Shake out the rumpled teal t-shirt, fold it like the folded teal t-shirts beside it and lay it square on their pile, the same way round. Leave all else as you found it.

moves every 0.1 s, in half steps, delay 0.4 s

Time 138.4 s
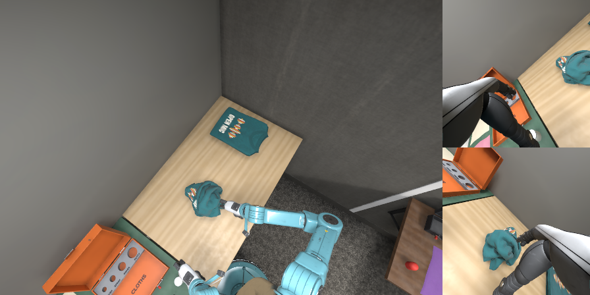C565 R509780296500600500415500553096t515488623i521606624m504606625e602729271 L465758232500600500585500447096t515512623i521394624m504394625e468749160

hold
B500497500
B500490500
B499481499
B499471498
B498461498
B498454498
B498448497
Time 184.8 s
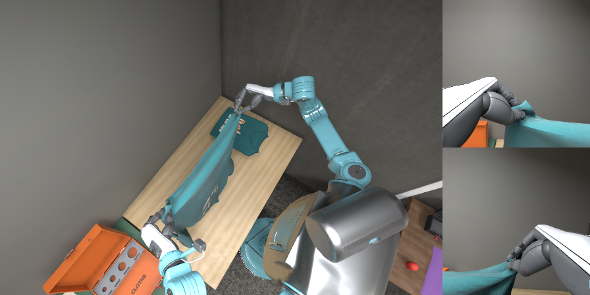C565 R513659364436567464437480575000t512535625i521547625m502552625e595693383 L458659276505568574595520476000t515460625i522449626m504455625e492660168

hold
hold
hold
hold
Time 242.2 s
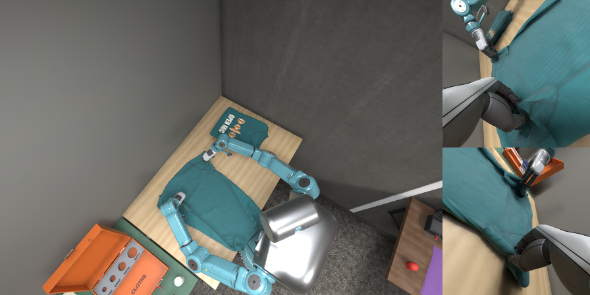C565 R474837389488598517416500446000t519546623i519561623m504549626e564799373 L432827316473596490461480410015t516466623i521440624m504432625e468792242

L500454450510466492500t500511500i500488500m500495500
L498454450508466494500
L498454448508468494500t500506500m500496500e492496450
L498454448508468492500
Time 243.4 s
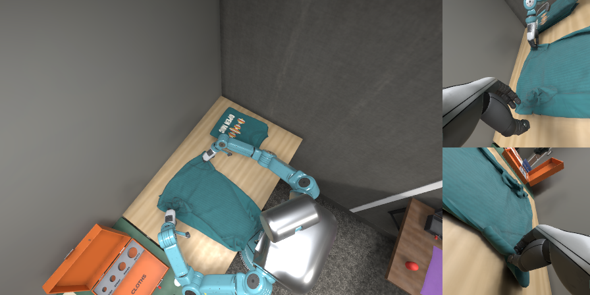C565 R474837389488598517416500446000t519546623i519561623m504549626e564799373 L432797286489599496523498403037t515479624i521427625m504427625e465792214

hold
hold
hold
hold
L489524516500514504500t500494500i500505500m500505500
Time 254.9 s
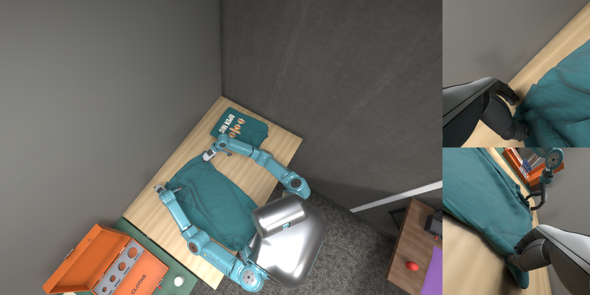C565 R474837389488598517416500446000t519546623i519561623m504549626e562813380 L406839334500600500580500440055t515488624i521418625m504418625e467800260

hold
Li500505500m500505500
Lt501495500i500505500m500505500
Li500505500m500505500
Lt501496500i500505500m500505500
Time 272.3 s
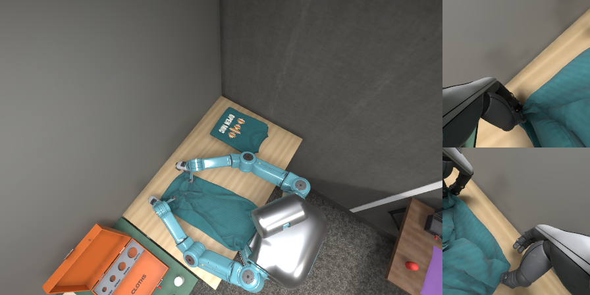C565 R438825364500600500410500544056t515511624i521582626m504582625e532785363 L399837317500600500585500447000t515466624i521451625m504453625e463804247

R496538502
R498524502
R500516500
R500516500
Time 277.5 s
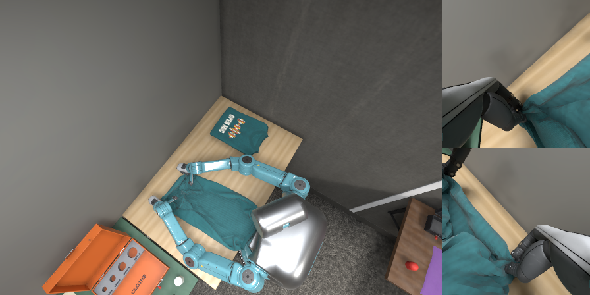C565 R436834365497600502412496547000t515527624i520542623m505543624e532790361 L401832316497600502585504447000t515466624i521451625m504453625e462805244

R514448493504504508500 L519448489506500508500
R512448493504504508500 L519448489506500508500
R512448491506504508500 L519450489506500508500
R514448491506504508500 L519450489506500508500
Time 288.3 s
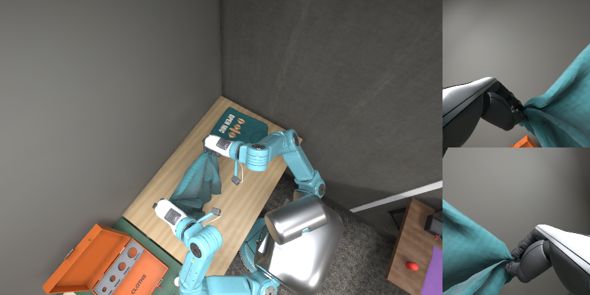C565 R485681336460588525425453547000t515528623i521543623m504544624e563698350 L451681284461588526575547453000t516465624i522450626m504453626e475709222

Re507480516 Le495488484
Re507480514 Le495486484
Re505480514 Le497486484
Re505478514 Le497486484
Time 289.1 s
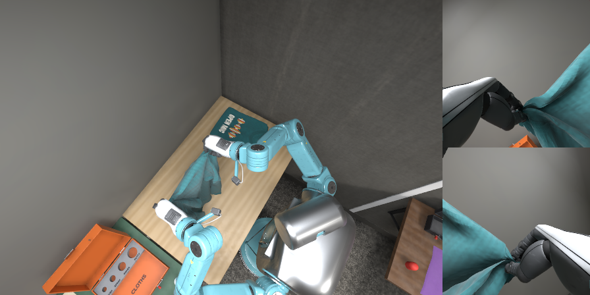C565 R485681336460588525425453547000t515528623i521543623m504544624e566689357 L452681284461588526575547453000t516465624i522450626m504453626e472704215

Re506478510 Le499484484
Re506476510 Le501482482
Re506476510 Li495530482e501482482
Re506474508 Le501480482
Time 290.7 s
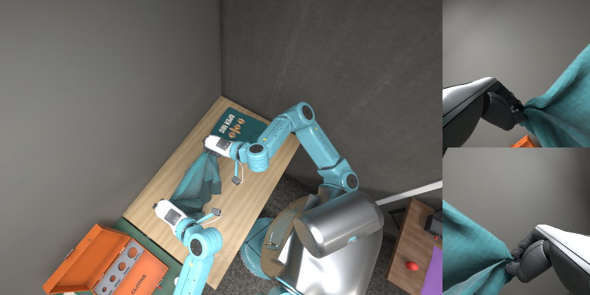C565 R485681336460588525425453547000t515528623i521543623m504544624e570673364 L451681284461588525575547453000t516465624i522450626m504453626e472692203

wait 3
R500502502496496492500 L500500500494502494500
R498508504491494484500 L498500502489506485500
R496510506489494479500 L498500504485508481500
R496510504489492479500 L498500504485508481500
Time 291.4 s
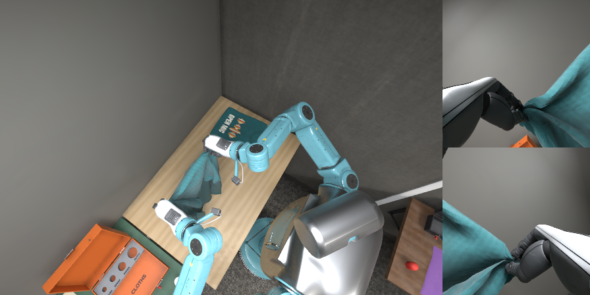C565 R485681336460588525425453547000t515528623i521543623m504544624e570673364 L451681284461588526575547453000t516465624i522450626m504453626e472692203

R498508504489492479500 L498500502487506481500i495530483
R498510504489492479500 L498500502487506481500
R498510504489492479500 L498502502487508481500
R498510506489492479500 L498502502485508483500
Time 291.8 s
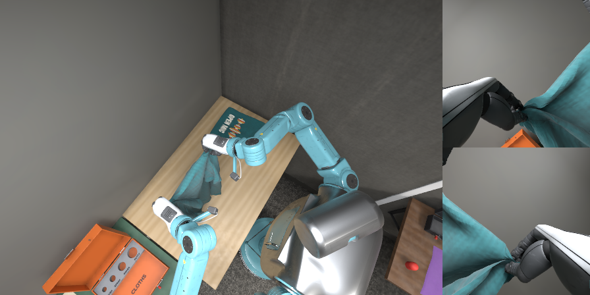C565 R485683337472594517418467546000t515528624i520543623m504544624e569673363 L451681284473595518577532446000t516465624i522450626m504453625e472690206

R498510506489494479500 L498502502485508483500e507472512
R498510504489494481500 L498502504487506483500
R498504502492496490500 L498500502492504490500e506480504
R500502500498498496500 L500500500498502496500
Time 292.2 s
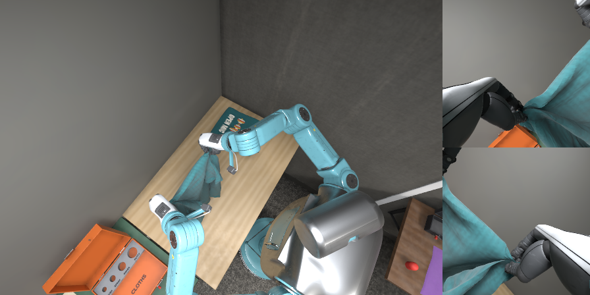C565 R485686337486599508411484543000t515528624i520543623m504544624e567674362 L451682284487599509578516439000t516466624i522451625m504454625e473687211

hold
hold
hold
hold
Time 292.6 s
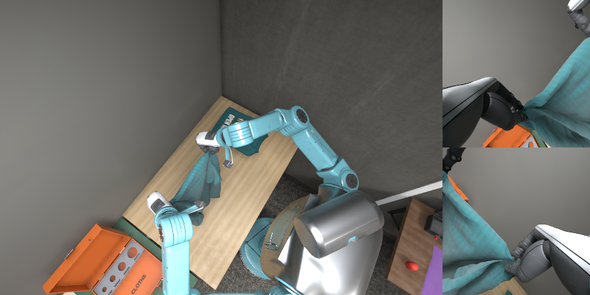C565 R484687338494600502409494541000t515528624i520543623m504543624e565674361 L451682285495600503576506436000t516466624i522451625m504454625e474683212

R500498500
R500498500
hold
hold
hold
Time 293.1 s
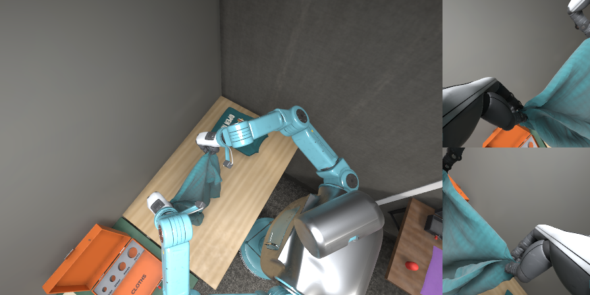C565 R485687338495600502409494541000t515528624i520543623m504543624e565674361 L452682285496600504576506436000t516466624i522451625m504454625e474683212

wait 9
B500498499
B502488493
B504474485
L506498510498500500500 B505460478
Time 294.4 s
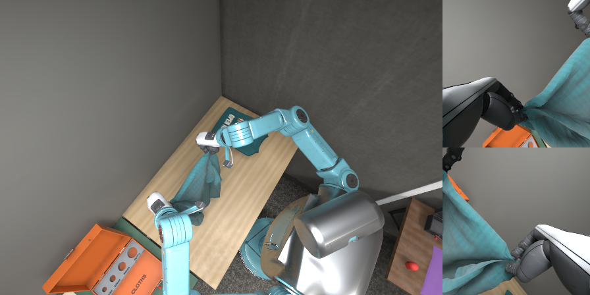C565 R485687338495600502409494541000t515528624i520543623m504543624e565674360 L452682285495600504577506436000t516466624i522451625m504454625e474683212

L507498514 B505450473
B506445470
B506444469
B506446471
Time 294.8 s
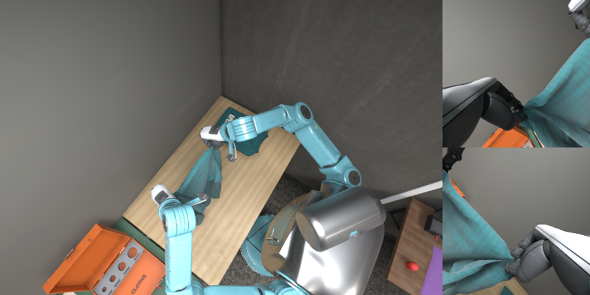C565 R490687346495600503410494543000t515528624i520543623m504543624e569674366 L455682294496600504574506434000t516466624i522451625m504454625e475683219

B505453474
B504463480
B503476487
B501490494
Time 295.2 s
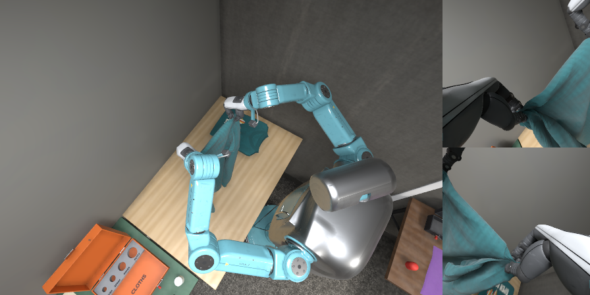C565 R512687378495600503415494552000t515528624i520543623m504543624e591674388 L472682330496600504568505427000t516466624i522451625m504454625e484682251

hold
hold
hold
hold
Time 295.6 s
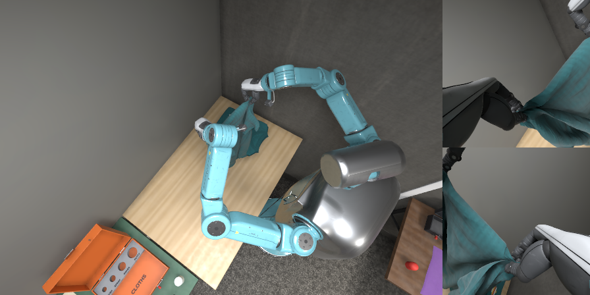C565 R526687396495600503418494556000t515528624i520543623m504543624e608674403 L484682350496600504564505423000t516466624i522451625m504454625e492682273

hold
hold
hold
hold
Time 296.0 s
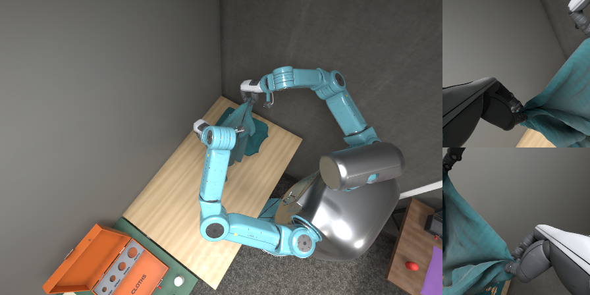C565 R525687394495600503418494556000t515528624i520543623m504543624e608674403 L483682348496600504564506423000t516466624i522451625m504454625e492682273

hold
hold
hold
R511496519506500506500 L513496515506500506500
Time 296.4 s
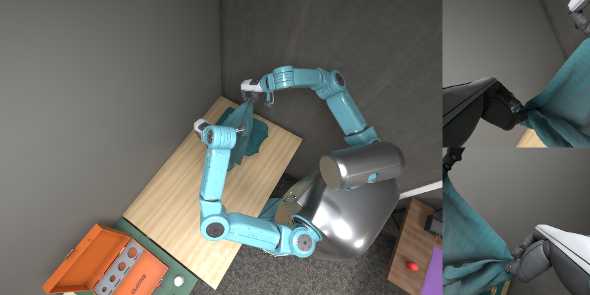C565 R525687395495600503418494556000t515528624i520543623m504543624e608674403 L483682348496600504564505423000t516466624i522451625m504454625e492682273

R520490537509502514500 L529490529514498511500
R528488547511502517500 L538488538515498513500
R528490547511500517500 L538488538515498513500
R524490545511500517500 L534490536517500515500
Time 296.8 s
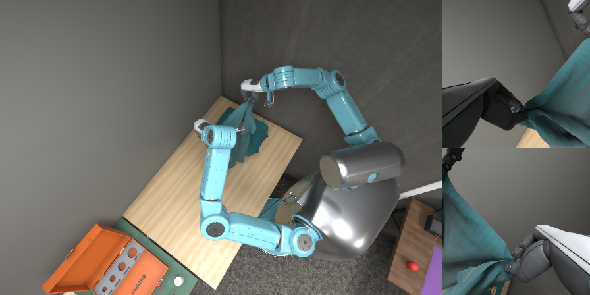C565 R526687396494600505418492556000t515528624i520543623m504543624e610675404 L484682350495600506564508423000t516466624i522451625m504454625e492682274

R524488545511502517500 L532490536517500515500
R526488545513502517500 L534488536517498513500
R526490545513502517500 L536488538515498513500
R526490545511500517500 L536490536515498513500
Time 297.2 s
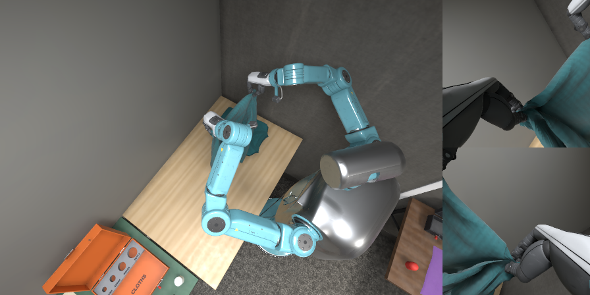C565 R530685405483598512420479556000t515528624i520543623m504544624e617677409 L491679357486598516564521426000t516466624i522451625m504454625e493682277

R524490545511500517500e551518518 L534490536517498513500
R524490545511502517500e547514514 L534490536517498513500
R522490541511502517500 L532490534515500513500
R515494527508500510500 L521494521510500508500
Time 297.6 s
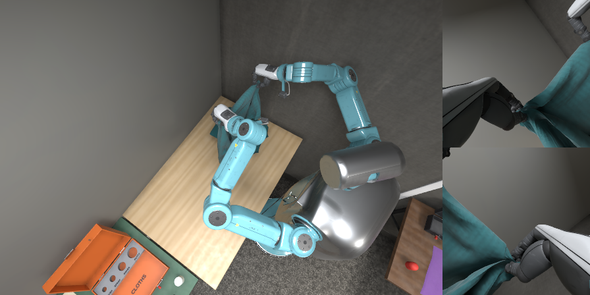C565 R536682417469593522425462554000t515528624i521543623m504544624e629682416 L499677366475593528561538430000t516466624i522451625m504454625e495682283

R500500500500500500500 L500500500500500500500
hold
hold
hold
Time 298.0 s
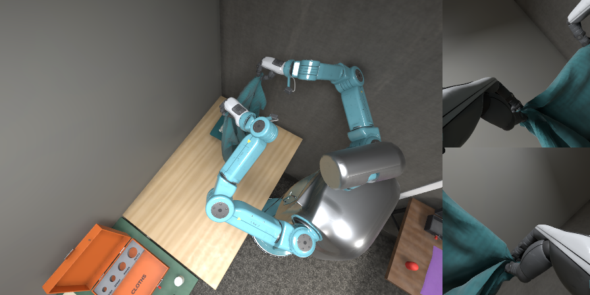C565 R539680423462588528429453552000t515528623i521543623m504544624e636684418 L504675373467587537558549435000t516466624i522450625m504454625e497681287

L500500500
hold
hold
hold
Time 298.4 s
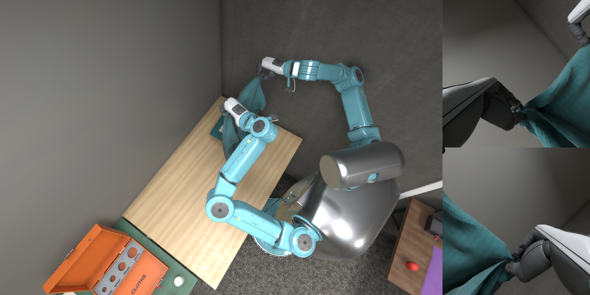C565 R539680423462588528429452551000t515528623i521543623m504544624e636684418 L504675372468588536558548435000t516466624i522450625m504454625e497681287

hold
Re498508502
Re482530505
Re468550507
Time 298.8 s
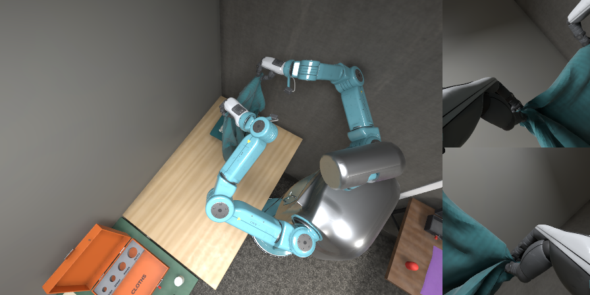C565 R539680423462588528429452552000t515528623i521543623m504544624e636684418 L504675372468588536558548435000t516466624i522450625m504454625e497681287

Re456556502 Le500500500
Re452556498 Le500500500
Re446554492
Re447552488
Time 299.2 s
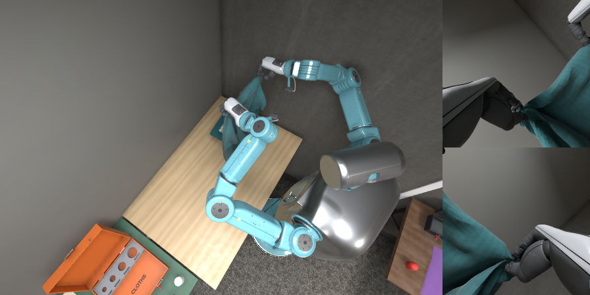C565 R539680423461588528429452551000t515528623i521543623m504544624e634687418 L504675372468588536558548435000t516466624i522450625m504454625e497681287

Re441552481
Re437548475
Re437546469
Re440540465
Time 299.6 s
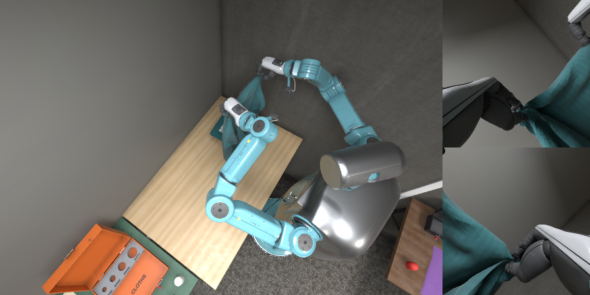C565 R539680423461588528429452552000t515528623i521543623m504544624e624699418 L504675372468588536558548435000t516466624i522450625m504454625e497681286

Re438536459
Re444528459
hold
Re488504491
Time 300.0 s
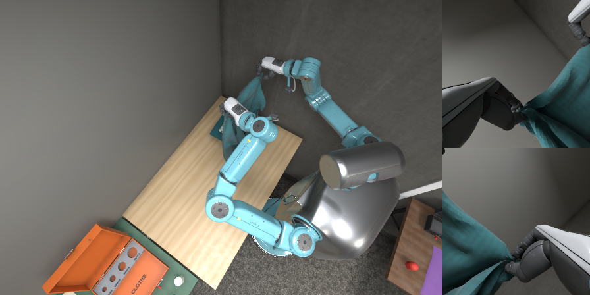C565 R539680423461588528429452551000t515528623i521543623m504544624e609712411 L504675372468588536558548435000t516466624i522450625m504454625e497681287

hold
hold
hold
hold
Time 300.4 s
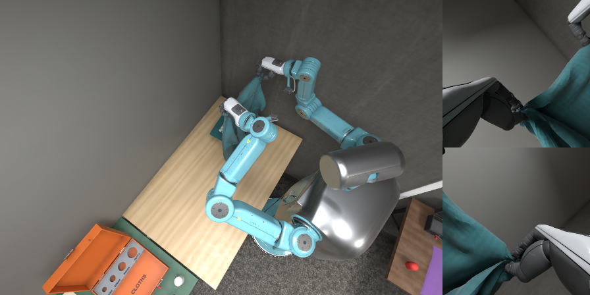C565 R539680423462588528429453552000t515528623i521543623m504544624e602716406 L503675372468588536558548435000t516465624i522450625m504454625e497681287

hold
hold
hold
R500498500 L500498500
Re496500500 Le502502502
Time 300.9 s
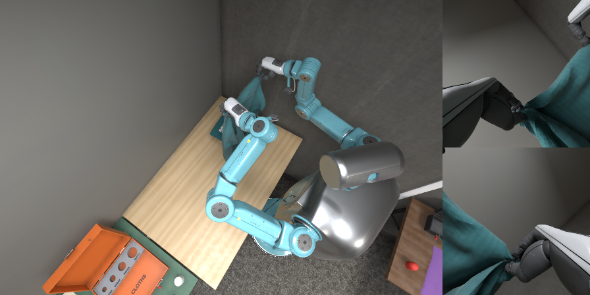C565 R539680423462588528429452552000t515528623i521543623m504544624e601716405 L504675372468588536558548435000t516465624i522450625m504454625e497681287

Re494500502 Le504506504
Re492502502 Le504508504
R500498500e492500502 Le504508506
Re492500502 Le506510506
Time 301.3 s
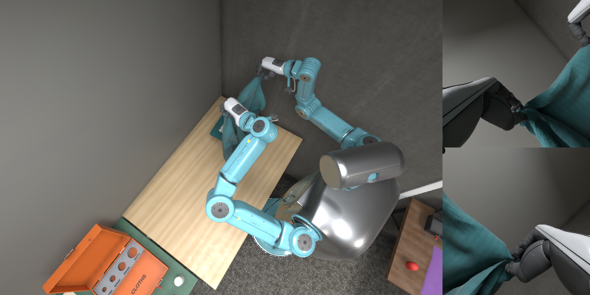C565 R539680423462588528429452552000t515528623i521543623m504544624e601716405 L504675372468588536558548435000t516465624i522450625m504454625e497681287

Re492500502 Le506512508
Re492500502 L500498498e506514508
Re492500502 Le508512508
R502498500e490502502 Le510514508
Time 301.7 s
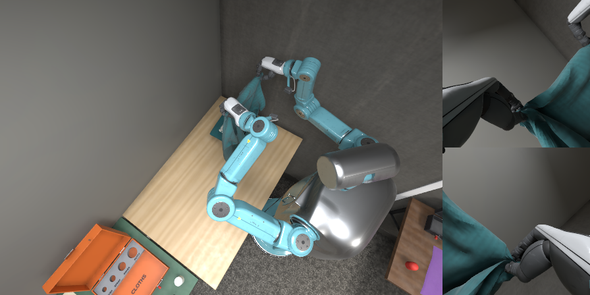C565 R539680423462588528429453552000t515528623i521543623m504544624e600716405 L504675373468588536559548435000t516465624i522450625m504454625e497683288

Re490500502 Le510516510
Re490502502 L500498500e509516512
Re492502500 Le512516511
Re492502500 Le512516511
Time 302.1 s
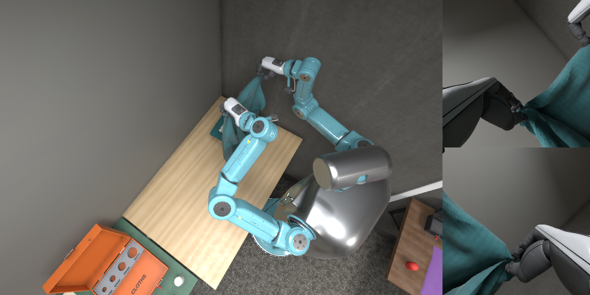C565 R539680423462588528429453552000t515528623i521543623m504544624e597717406 L504675372468588536558548435000t516465624i522450625m504454625e499687290

Re492502500 Le511518513
Re492502498 Le513516513
Re494502498 Le513516513
Re494502498 Le514516511
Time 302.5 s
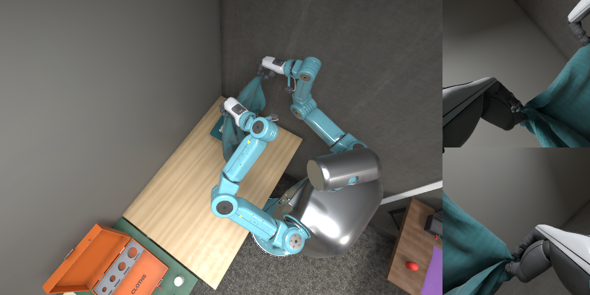C565 R539680423462588528429453552000t515528623i521543623m504544624e595717406 L504675372468588536558548435000t516465624i522450625m504454625e501691292

Re496502496 Le516516511
Re496502496 Le515518513
Re496502494 Le517516513
R500500500e496502494 Le518516511
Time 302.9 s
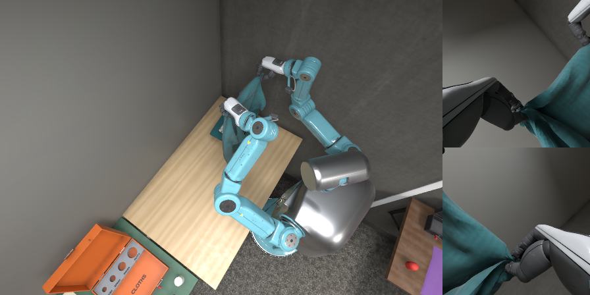C565 R539680423462588528429453552000t515528623i521543623m504544624e594717406 L503675372468588536559548435000t516465624i522450625m504454625e503693294

Re498502494 Le520516511
R500500500e500502494 Le518514509
Re500502494 Le516512509
Re500502494 L502500500e514510507
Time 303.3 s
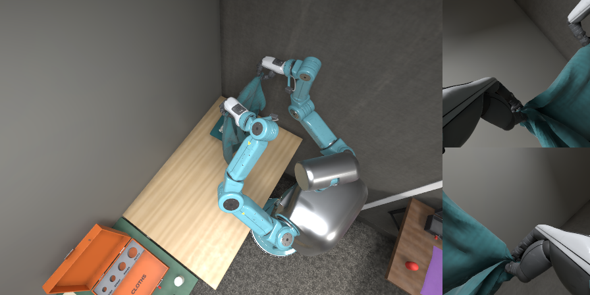C565 R539680423462588528429453552000t515528623i521543623m504544624e593718404 L504675372468588536559548435000t516465624i522450625m504454625e507698297

Re500502494 L500502500e512510507
R500502500e500502496 Le510508506
Re498502496
L500502500
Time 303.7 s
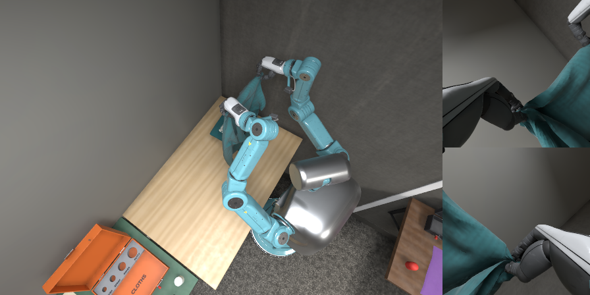C565 R539680423462588528429453552000t515528623i521543623m504544624e593718403 L504675372468588536558548435000t516465624i522450625m504454625e510700299

Re500502498 Le504504502
hold
hold
hold
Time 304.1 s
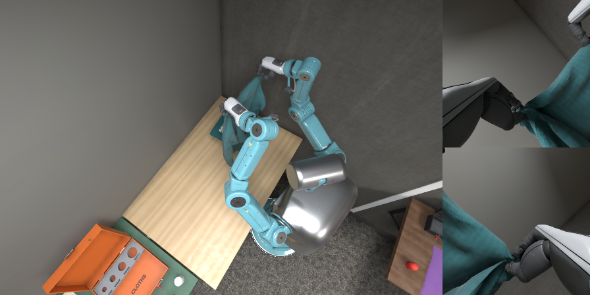C565 R539680423462588528429453552000t515528623i521543623m504544624e593718402 L504675372468588536559548435000t516465624i522450625m504454625e512702300

hold
hold
hold
hold
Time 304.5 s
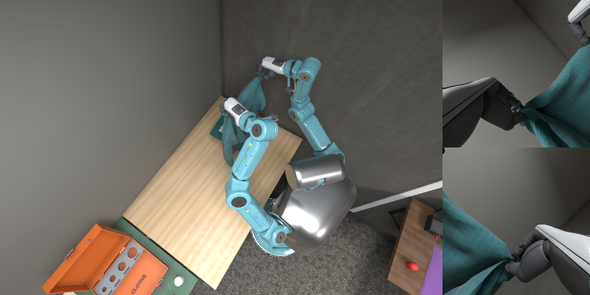C565 R539680423462588528429452552000t515528623i521543623m504544624e593718402 L504675373468588536558548435000t516465624i522450625m504454625e513703300

hold
hold
hold
hold
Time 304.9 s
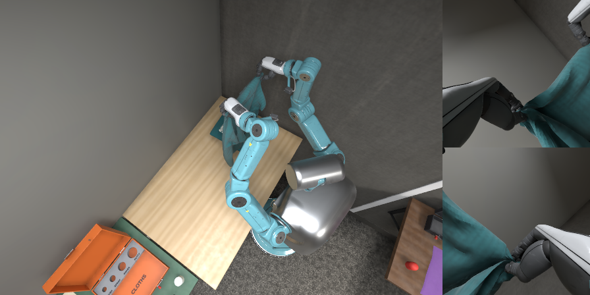C565 R539680423462588528429452552000t515528623i521543623m504544624e593718402 L504675372468588536558548435000t516465624i522450625m504454625e513703300

hold
hold
hold
hold
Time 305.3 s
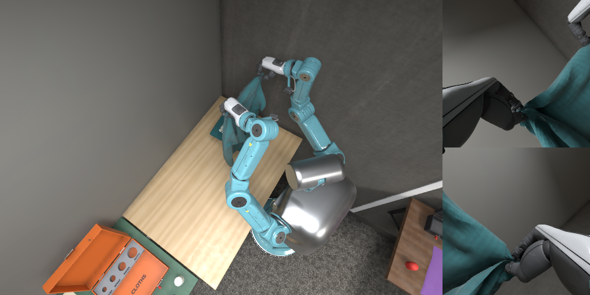C565 R539680423462588528429452552000t515528623i521543623m504544624e593718402 L504675372468588536558548435000t516465624i522450625m504454625e513703300

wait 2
R515504517502502502500e515510521 L517504515504502502500
R530508533504506506500e524518537 L535508532508502506500
R538510544506506508500e534524546 L542510542508504508500
R538510544506506506500e536520542 L540508542508504508500
R536508540506506506500e530522535 L538508538510504508500
R536508540506506506500e527524531 L540508536510504508500
